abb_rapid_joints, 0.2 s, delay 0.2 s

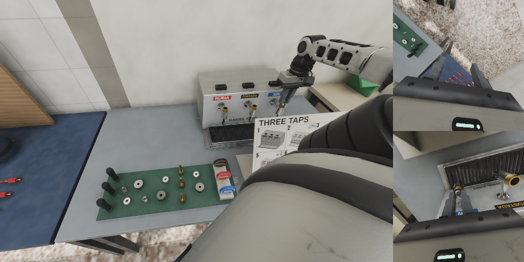R joints 108 99 -115 68 90 -82 4, 256 -684 955, 0 0 -100, 57 82 -1, 14. L joints 118 78 -89 121 110 -110 46, 320 330 1159, 1 0 -100, 0 100 0, 61. Torso joints 469. Base. Head -42 47. Camera 100 -53 1341, 51 -45 -73, -66 -75 0
T_ROB_R: MoveAbsJ [107.6,99.5,-115.1,67.8,90.0,-81.8,3.6], vmax, fine, tool0;
T_ROB_R: g_MoveTo 14.4;
T_ROB_L: MoveAbsJ [117.8,78.3,-89.3,120.8,109.8,-110.4,46.0], vmax, fine, tool0;
T_ROB_L: g_MoveTo 60.9;
Set_torso [468.5];
Set_base [0.0,0.0,0.0];
Set_head [-41.6,47.1];

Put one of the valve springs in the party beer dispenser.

T_ROB_R: MoveAbsJ [107.9,100.5,-111.4,70.5,87.9,-85.4,5.3], vmax, fine, tool0;
T_ROB_R: g_MoveTo 29.4;
Set_head [-41.4,47.1];
